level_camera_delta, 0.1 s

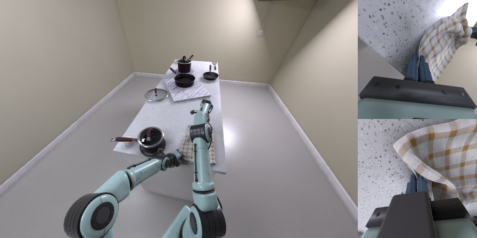R 179 709 635, -2 100 -3, -20 -4 -98, 7. L 19 701 383, 46 71 53, 57 -70 43, 7. Camera 1623, 0 69 72, 100 0 0

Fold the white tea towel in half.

R499503498500500500501 L500504499499500501499
